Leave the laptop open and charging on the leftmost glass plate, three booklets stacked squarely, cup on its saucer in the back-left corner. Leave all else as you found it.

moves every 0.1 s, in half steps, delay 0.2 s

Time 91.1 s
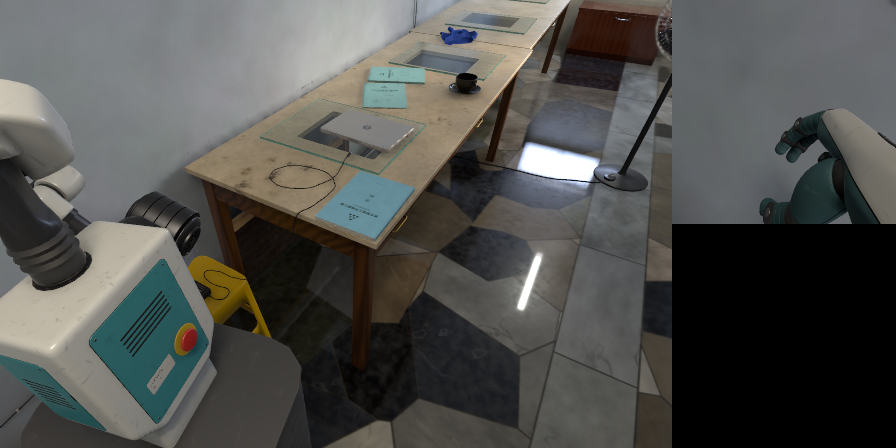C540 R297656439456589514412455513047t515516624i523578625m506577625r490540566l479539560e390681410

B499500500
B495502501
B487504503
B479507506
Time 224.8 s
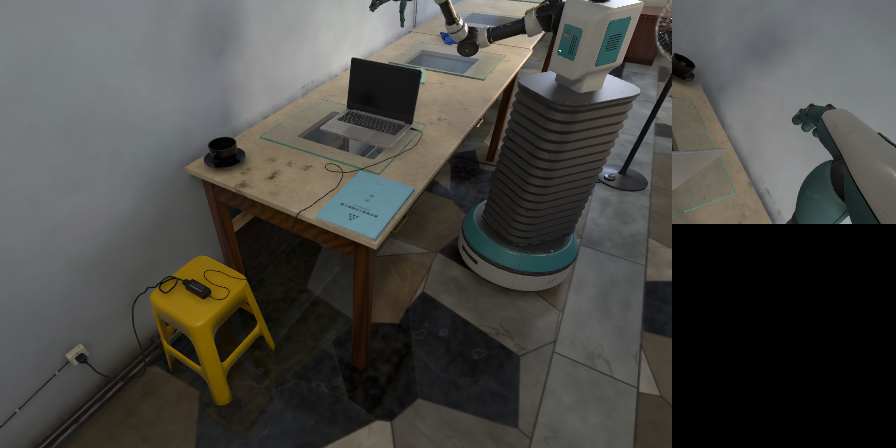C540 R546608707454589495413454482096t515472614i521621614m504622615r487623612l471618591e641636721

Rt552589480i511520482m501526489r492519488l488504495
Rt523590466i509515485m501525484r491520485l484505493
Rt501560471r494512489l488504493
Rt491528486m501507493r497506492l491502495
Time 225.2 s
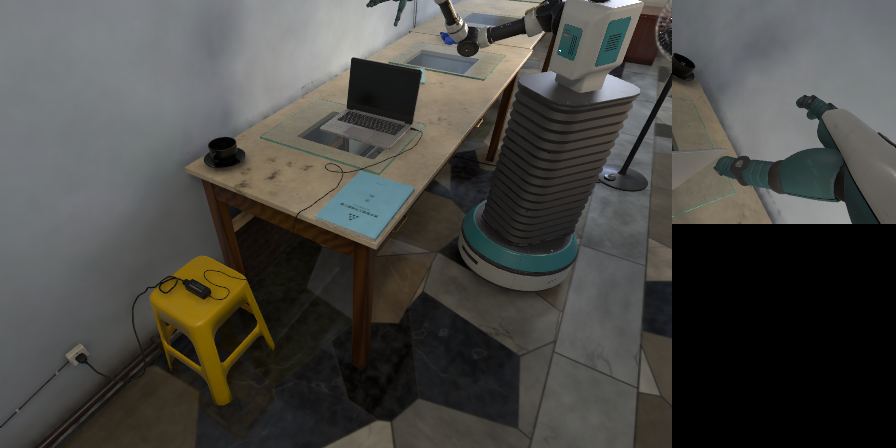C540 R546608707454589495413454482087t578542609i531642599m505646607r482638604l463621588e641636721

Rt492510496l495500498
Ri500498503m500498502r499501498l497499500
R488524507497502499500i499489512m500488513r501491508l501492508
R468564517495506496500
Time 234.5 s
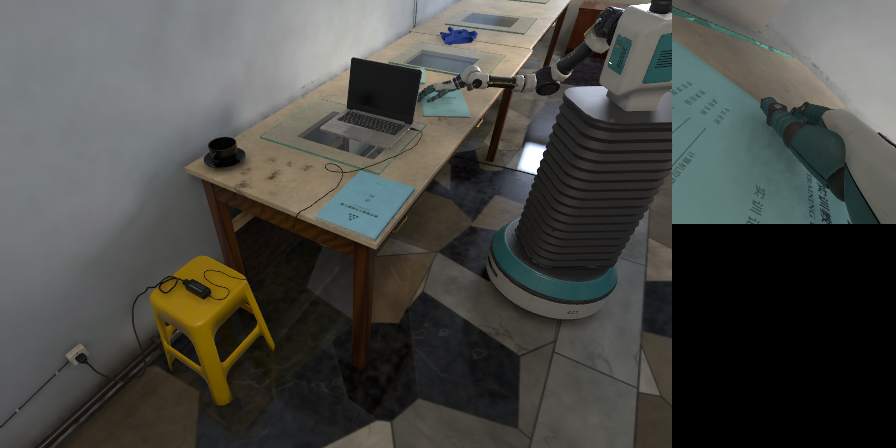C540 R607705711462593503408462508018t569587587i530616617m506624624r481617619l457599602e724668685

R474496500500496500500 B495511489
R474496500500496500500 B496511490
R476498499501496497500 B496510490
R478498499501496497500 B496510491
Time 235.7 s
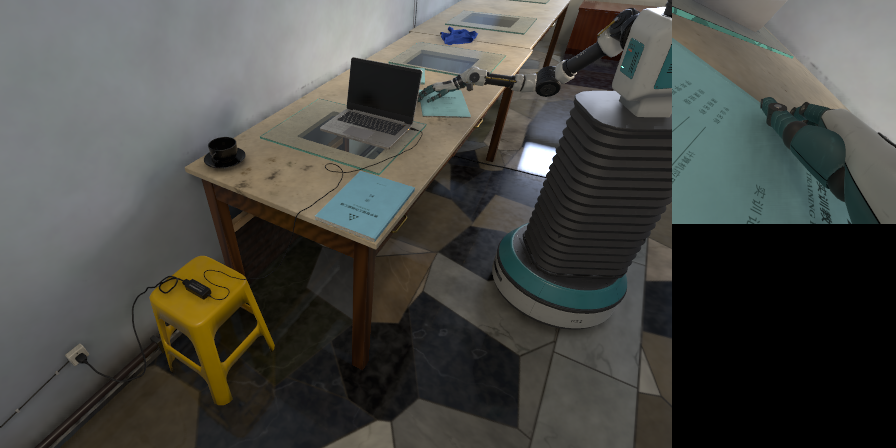C540 R607705711462593503408462508018t569587587i530616617m506624624r481617619l457599602e718663673

Rm499497501
hold
hold
R534496486500500500500m499497501
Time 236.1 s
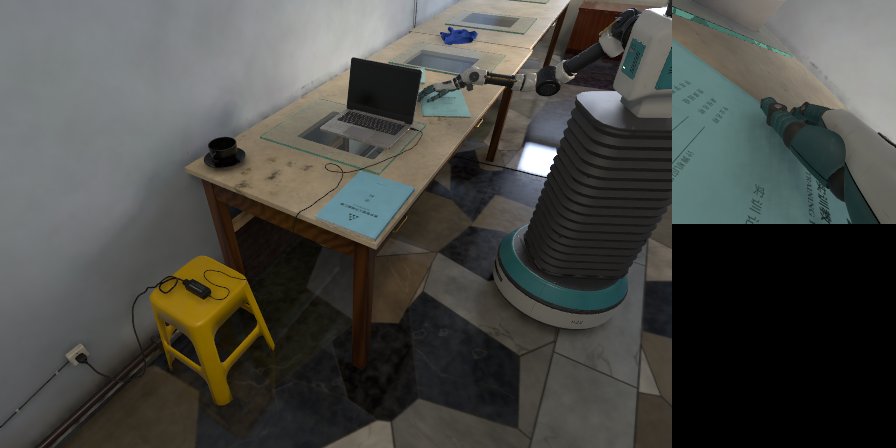C540 R607705712462593503408462508018t569587587i530617617m506624624r481617619l457599602e718663673

R565496471
R585498463
R586498460i500498501
R584500461i500497502r500497501
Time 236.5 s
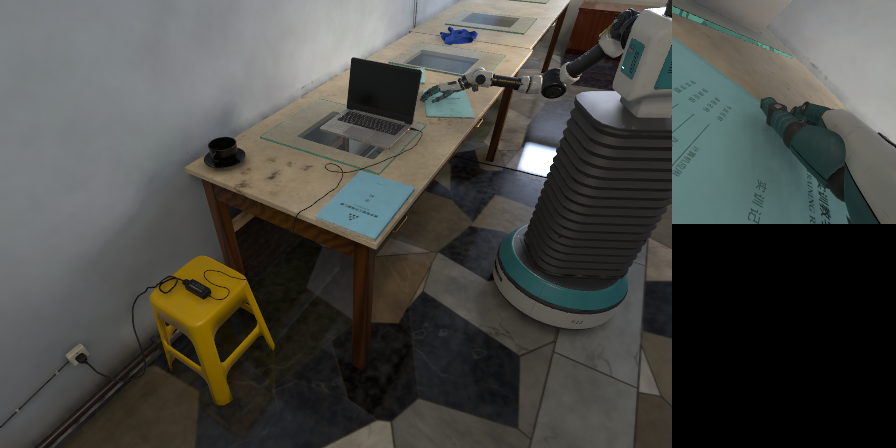C540 R616705708462592503408462508018t569587587i530618616m505623624r481618618l457599602e731667675

R583500459
R581500460
R578500463i500496502r500497501
R566500470m501499500
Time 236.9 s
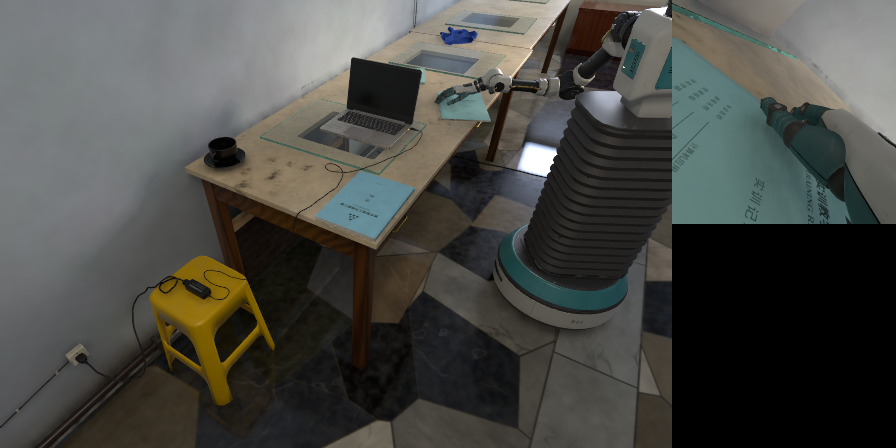C540 R630705701462592504408461508018t569587587i530618617m505623624r481617618l457599602e746669677

R553496476i500495502
R526482488
R503464498
R493442500i499497501m500501500r500501500
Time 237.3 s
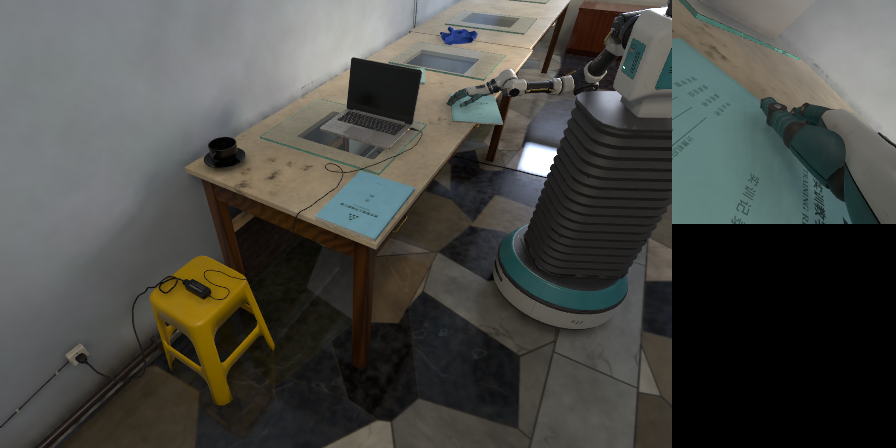C540 R642704696462592503408462509017t569587587i530617617m506622624r481616619l457599602e761667680

R498430497i500501499
R508422495i500503499
R513424494m500501500
R510448494
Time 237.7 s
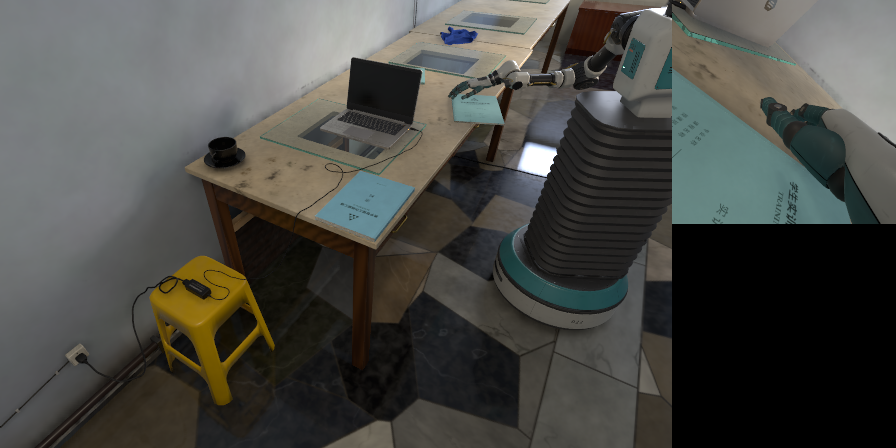C540 R642694697462593503408462508016t569587587i530614618m506623624r481616619l457599602e762662686

hold
R501494497
R499496498
hold
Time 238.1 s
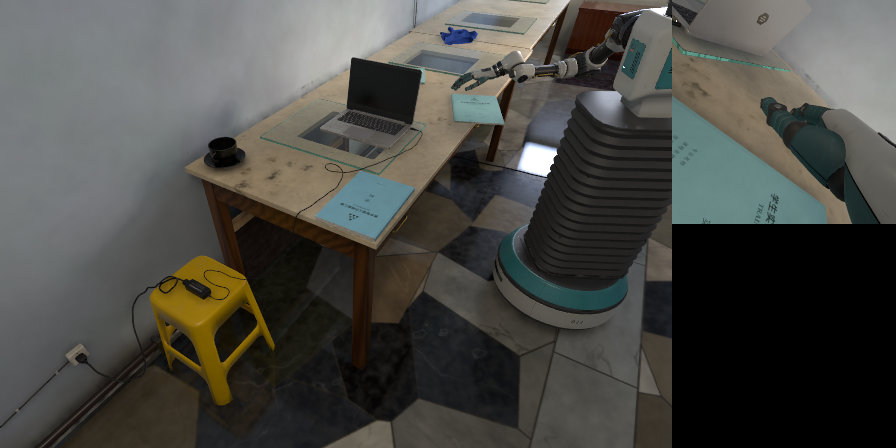C540 R643685696462593503408462508018t569587587i530616617m506624624r481616619l457599602e764653694

hold
hold
R498498497
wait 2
R502498499
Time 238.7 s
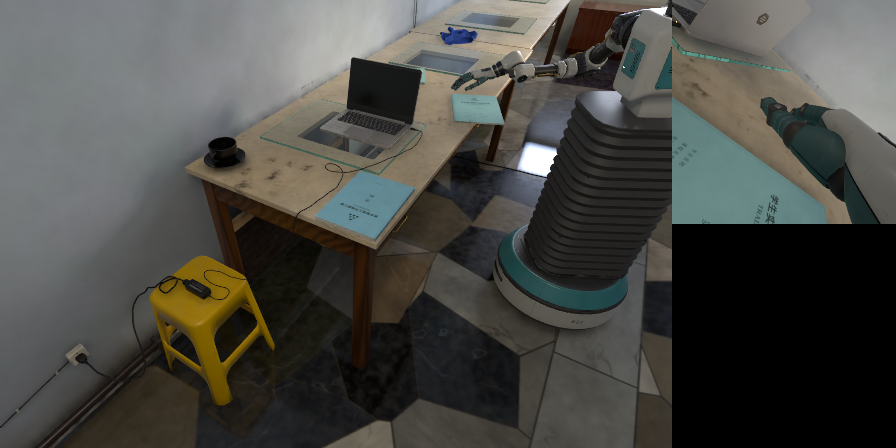C540 R643685696462593503408462508018t569587587i530616617m506624624r481616619l457599602e764654694

hold
hold
Rt501498501
Rt506481512i497497503m500497501r501500500
Rt497450530i494493505m499492501r503497501l503501501
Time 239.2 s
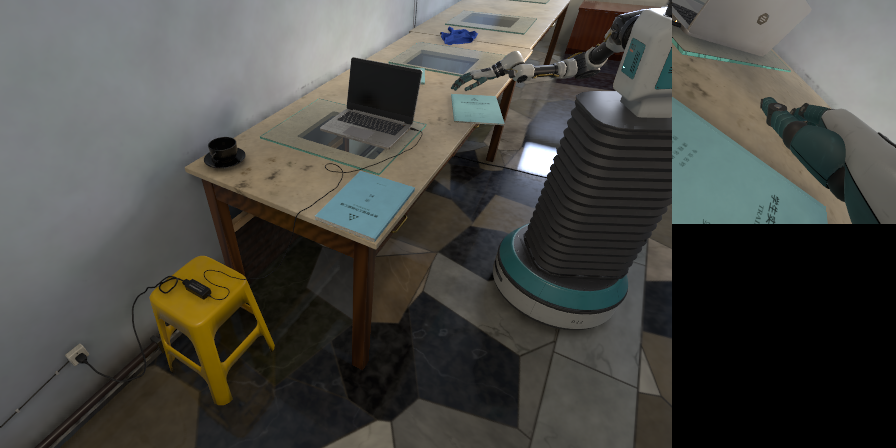C540 R643686696462593503408462508018t569587587i530616617m506624624r481616619l457599602e764654694

Rt468421536i492489506m498489501r505494502l508501502
Rt447421524i494492504m498487500r505492502l511506500
Rt453450510m499491500r504494502l511504500
Rt475473498m500494500l508501500
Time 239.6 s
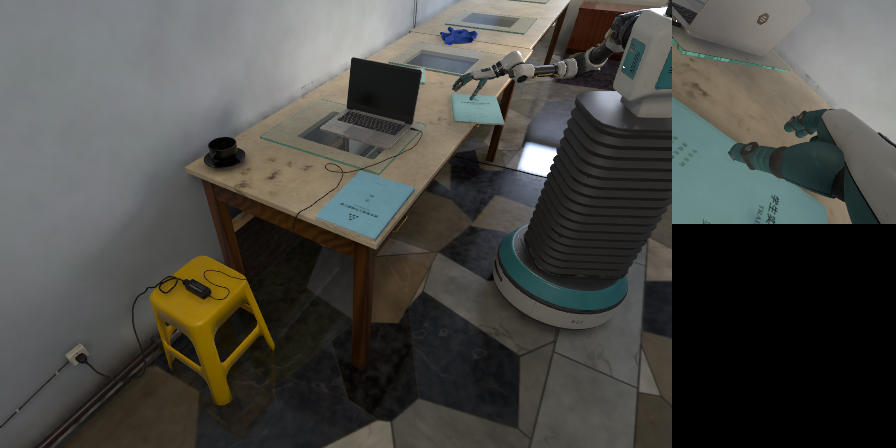C540 R643686696462593503408462508068t557528622i523608623m504614625r484612620l462600603e764654694

Rt492489497l504500500
Rt493494498
hold
Rl500503498
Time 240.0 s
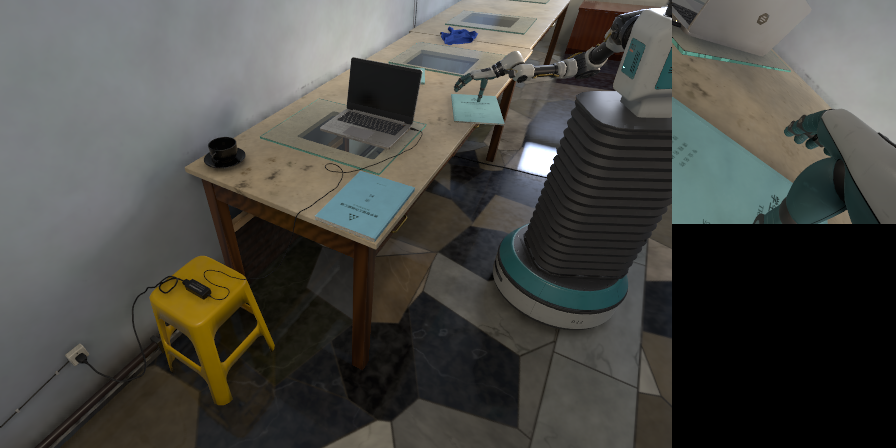C540 R643686696462593503408462508096t521489624i521606624m504607625r487607622l472601604e764654694

hold
R500498486502492503500t500512501i500483501m500488500r500488500l500489505
R502496466504480514500l500489505
R506496449505472523500t500514501i500486501m500488500r500489500l500489504
R510496444504472526500t500512500i500487500m500488500r500489500l500488501
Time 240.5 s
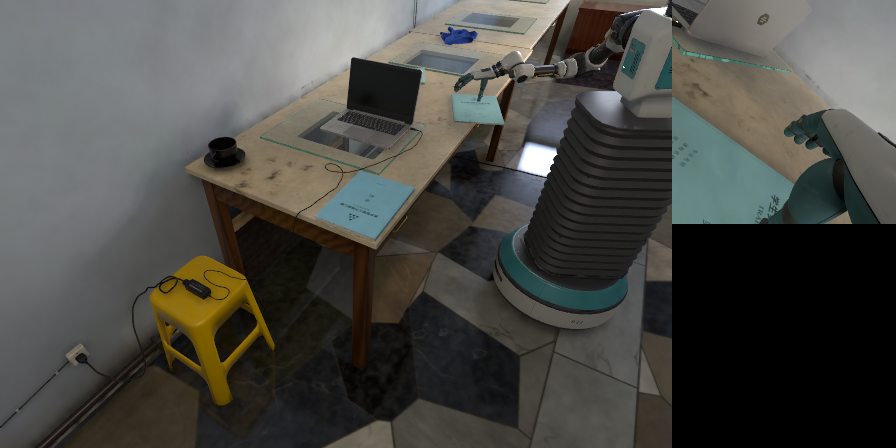C540 R643686695462592503408462507096t515490624i521602625m504604625r487605622l473599605e764654693

R513496445502474529500t500513500i500487500m500488500r500489500l500488500
R516496450500478533500t500512500i500488500m500488500r500489500l500491500
R519496455496482535500t500511500i500495500m500488500r500489500
R522496460493486538500t500502500m500499500r500490500
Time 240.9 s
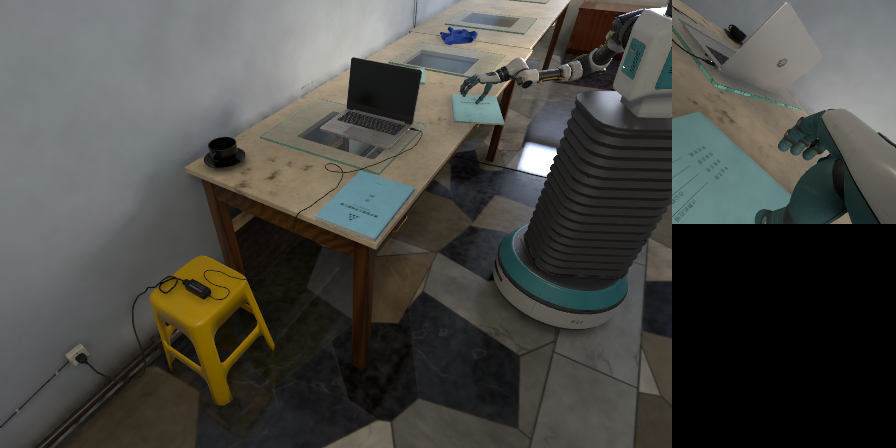C540 R644685685446584497416446489061t515508624i521581625m504587625r487588622l473581609e769655691

R527496464491492539500t501513498i500492499m500497499
R532496468488496538500t500501500i500499500m500499500
R538496471488502538500t500514498i499493499m500493499
R542492476488506538500t499497501i500503501m500497501
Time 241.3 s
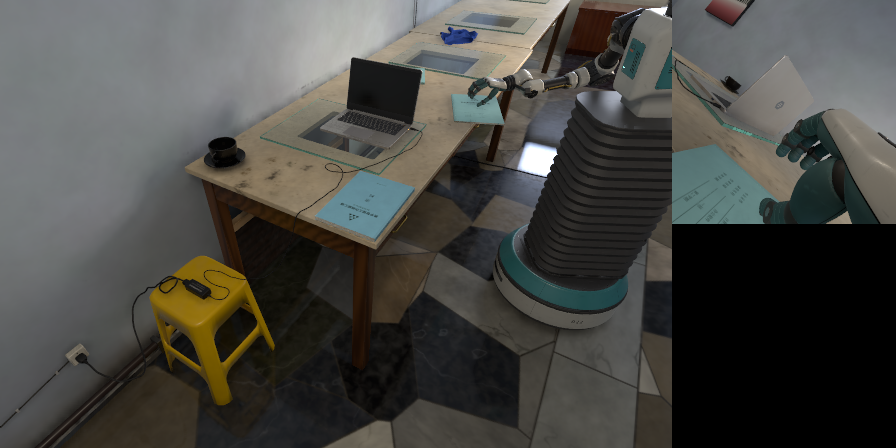C540 R647684677427568488434426484045t516517624i521575625m504579625r487576622l473577609e776659685

R546492483490512537500i500503500m500499500
R550494490492516536500
R556494495494520535500
R559492500497522533500
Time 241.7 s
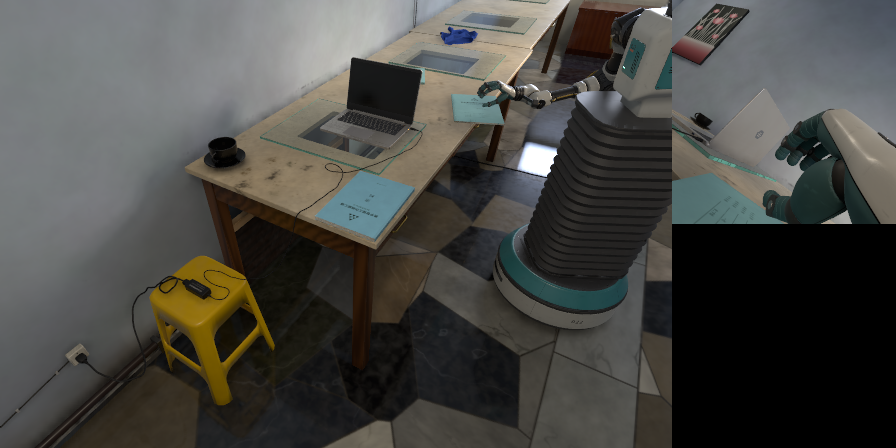C540 R655683672412546487455411492037t515522624i521573625m504575625r487575622l473577609e784664675

R561492507500526531500
R562494513502528529500
R565494516503530527500
R566492515503530524500
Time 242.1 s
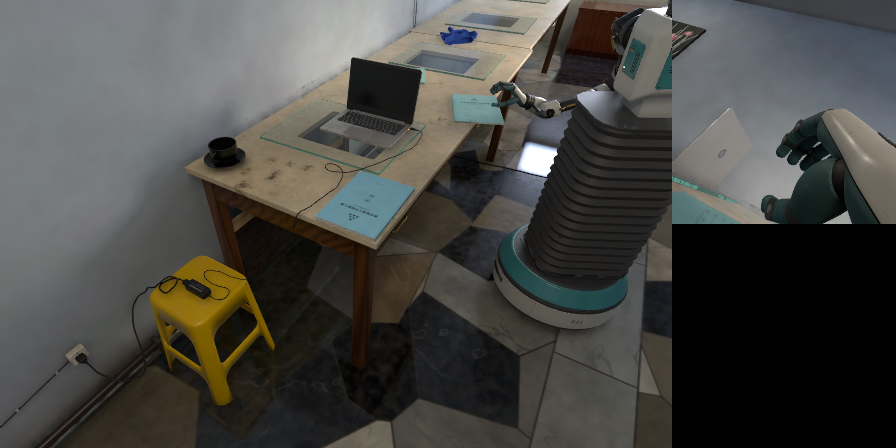C540 R668680673402521503479402500041t515519625i521575625m504575625r487575622l473577609e794666662

R563498514505532523500
R553512514503532519500
R539534509504524514500
R524556504
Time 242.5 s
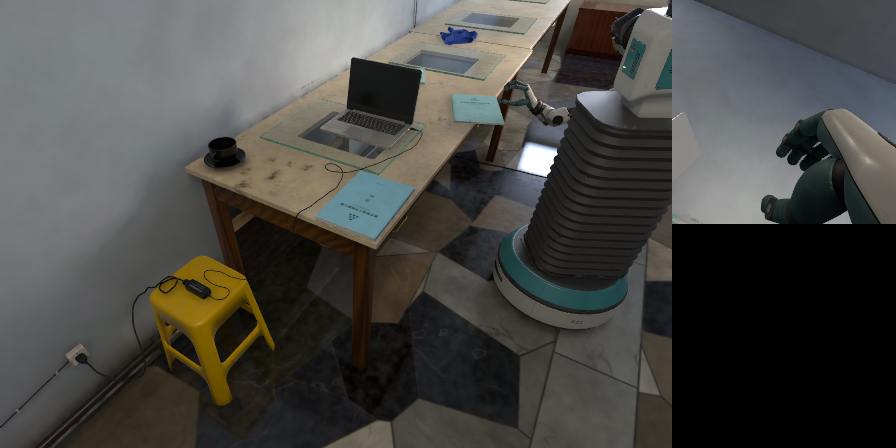C540 R680679677403506522494400501041t515519625i521575625m504575625r487575622l473577609e798666656

R511574503
R504588502
R500574500
R496538498
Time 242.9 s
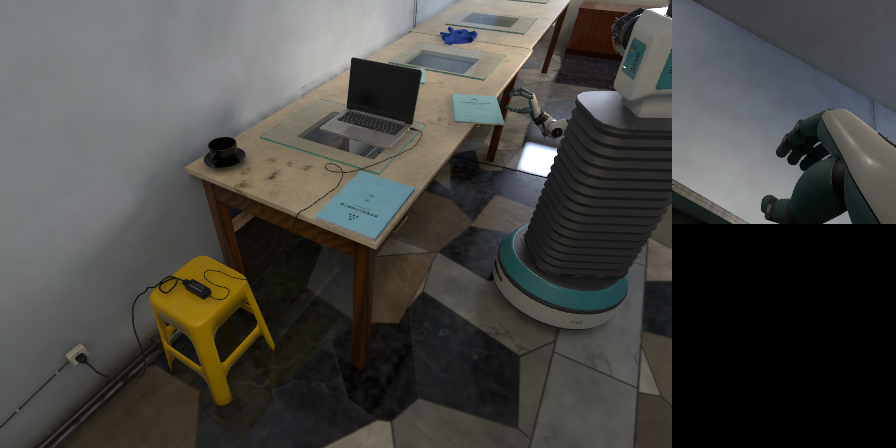C540 R687692679405499532500400499041t515519625i521575625m504575625r487575622l473577609e792672646

hold
hold
hold
hold
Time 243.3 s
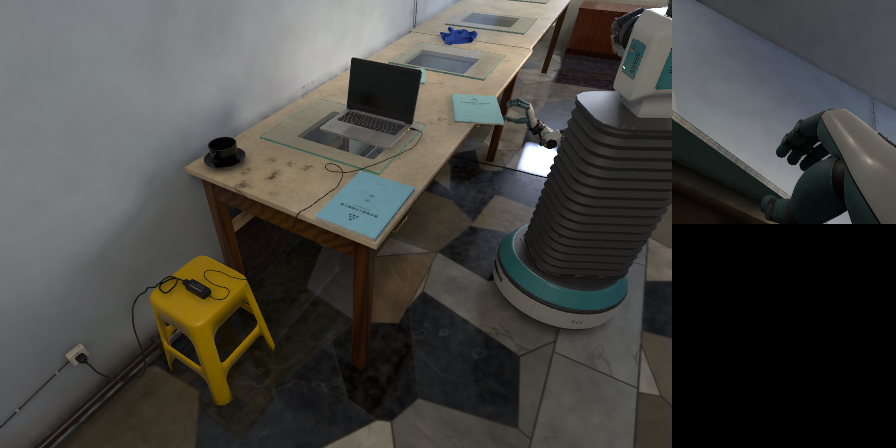C540 R686699679405499532500400499041t515519625i521575625m504575625r487575622l473577609e788674645

hold
hold
R498498501
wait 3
R477498505t500506500i500496500m500495500r500494500l500496500
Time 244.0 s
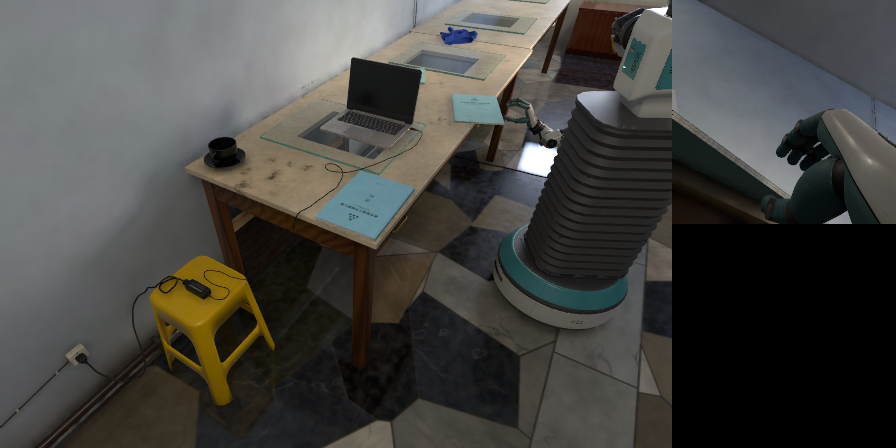C540 R686699680405500532500400499041t515519625i521575625m504575625r487575622l473577609e789674645

R457498511
R444498516t500506500i500496500r500494500
R445498518t500504500i500496500m500495500r500496500l500496500
R445498518i500496500l500496500
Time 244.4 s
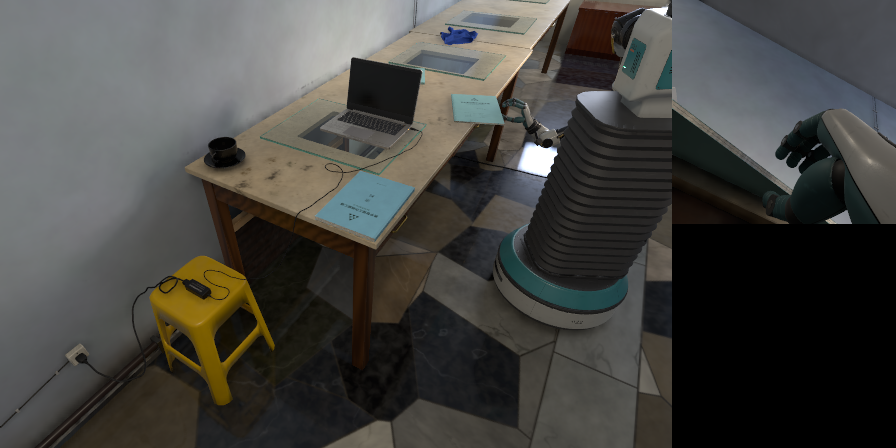C540 R681699681405499532500400499032t515524625i521572625m504571625r487570622l473574609e785675646

R450496515i500501500m500501500
R468496509t501510497i500496499m500498499
Rt500500499i500498500m500499500
R499498498t500498500
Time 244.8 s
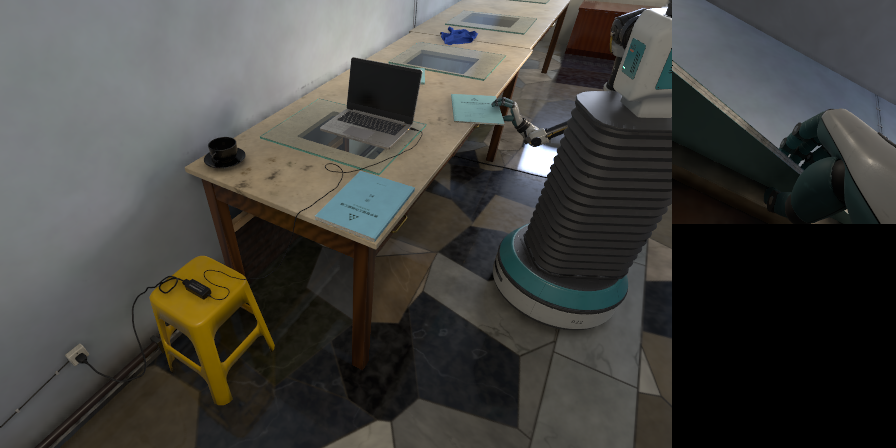C540 R670699685405500532500400499025t515528624i521569625m504569625r487567622l473570610e775678648

Rt499500502i500498501m500496501r500494500l500495500
Rt500502501i500497500m500496500
Rt500504500i500496500m500495500r500494500l500494500
Rt500506500i500495500m500495500r500494500l500494500
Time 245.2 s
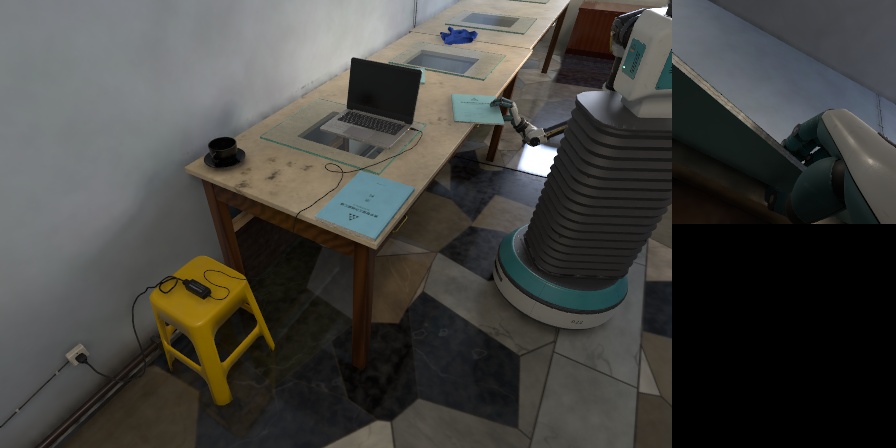C540 R670699685405500532500400499020t515530625i521565625m504564625r487563622l472566610e775678648

Rt500505500i500496500m500495500r500494500l500494500
Rt500505500i500495500m500495500r500494500l500494500
Rt500505500i500495500m500495500r500494499l500494500
Rt500505500i500495500m500495500r500499499l500494500
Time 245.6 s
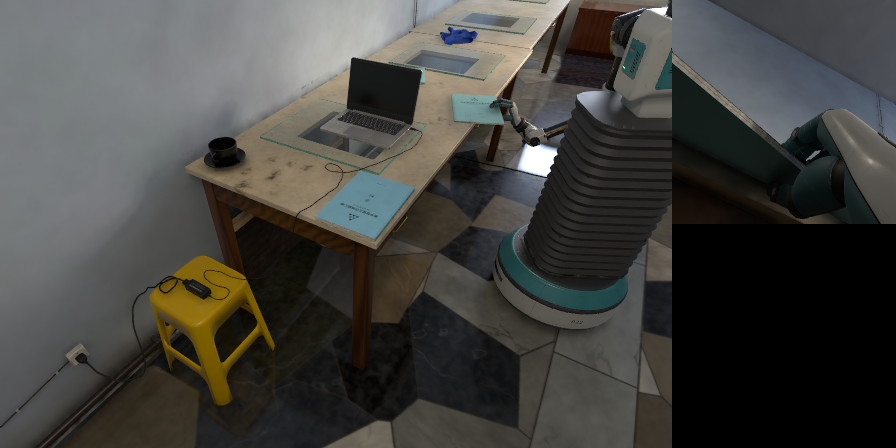C540 R670699685405500532500400499010t515535625i521560625m504559625r487557622l472560610e775678648

Rt500501500i500495500m500495500
Ri500494500m500500499l501499499
Rt502517494i499492497m500495497r501497499l501497499
Rt504533485i499486493m501491495r501496499
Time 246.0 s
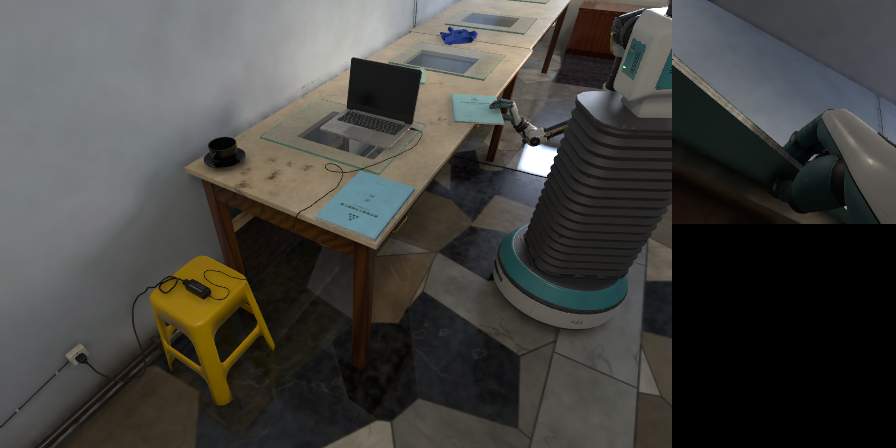C540 R670699685405500532500400499004t515536625i521555626m504555626r487556622l472555610e775678648

Rt506543476i498479489m501488494r501495498l500498499
Rt506541476m501488494r500494498l501497499
R499498498498500501500t505540477
Ri497479489
hold
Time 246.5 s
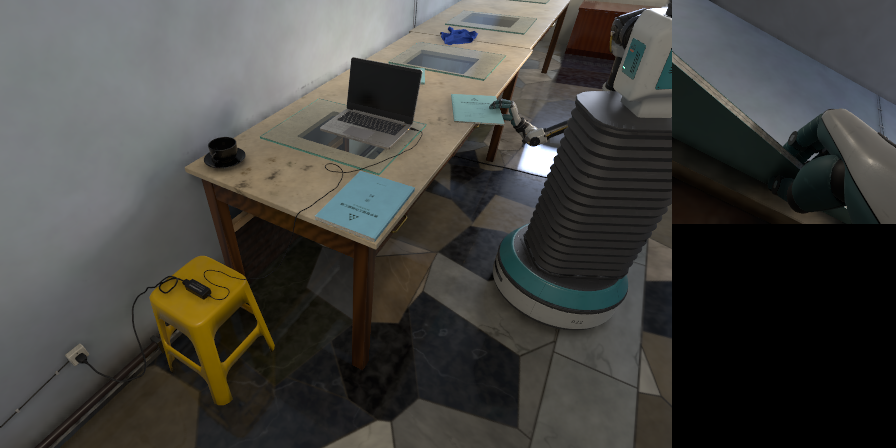C540 R670699685405500532500400499001t516539624i522555625m505555625r487555622l472555609e775678648

Rr501493497
R499490498503500505500
R499476498513502513500
R497460499523502521500
R497454499527502523500
R501456502527504523500
